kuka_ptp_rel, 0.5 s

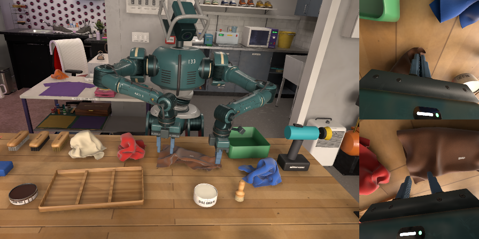R joints 93 20 -100 86 93 -81 74, 489 -55 59, 1 -1 -100, 14 99 0, 42. L joints 83 33 -90 85 85 -86 -38, 517 160 34, -1 0 -100, 100 0 -1, 3. Torso joints 404. Base. Camera 1350 -55 604, -90 5 -43, 3 100 6

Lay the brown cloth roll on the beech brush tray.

R: PTP_REL {A1 0.01, A2 0.07, A3 0.07, A4 0.91, A5 -0.26, A6 -0.10, A7 7.67}
R: GRIP(44.7)
L: PTP_REL {A1 0.06, A2 0.06, A3 0.00, A4 0.16, A5 0.01, A6 -0.03, A7 0.10}
L: GRIP(0.0)
